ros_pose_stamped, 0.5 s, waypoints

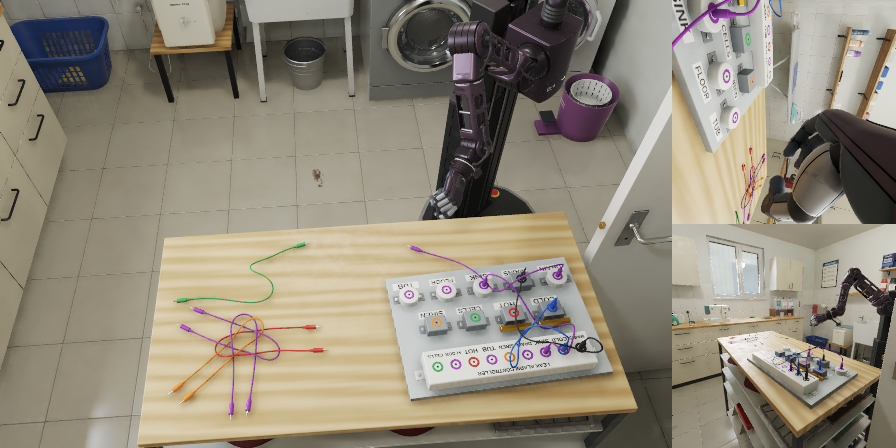R 182 -630 183, -40 -68 -61, 81 -58 11, 13, tips 15 22 90, 15 57 92, 5 36 62, -8 34 55, -18 33 50. Base. Camera 765 -1466 1427, -46 40 -79, 68 73 -3
pose: {position: {x: 0.1818, y: -0.6304, z: 0.1832}, orientation: {x: 0.809, y: 0.390, z: -0.366, w: 0.245}}
gripper: {position: 0.0126}
thumb: {thumb_x: 0.0146, thumb_y: 0.0216, thumb_z: 0.0903}
index: {index_x: 0.0145, index_y: 0.0571, index_z: 0.0916}
middle: {middle_x: 0.0051, middle_y: 0.0365, middle_z: 0.0621}
ring: {ring_x: -0.0081, ring_y: 0.0342, ring_z: 0.0553}
little: {little_x: -0.0177, little_y: 0.0330, little_z: 0.0499}
base: {forward: 0.0000, left: 0.0000, turn_left: 0.000}

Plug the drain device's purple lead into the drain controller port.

pose: {position: {x: 0.1619, y: -0.6516, z: 0.1106}, orientation: {x: 0.881, y: 0.249, z: -0.378, w: 0.135}}
gripper: {position: 0.0130}
index: {index_x: 0.0146, index_y: 0.0570, index_z: 0.0916}
middle: {middle_x: 0.0051, middle_y: 0.0365, middle_z: 0.0622}
ring: {ring_x: -0.0081, ring_y: 0.0342, ring_z: 0.0554}
little: {little_x: -0.0172, little_y: 0.0329, little_z: 0.0491}
base: {forward: 0.0002, left: -0.0001, turn_left: 0.000}
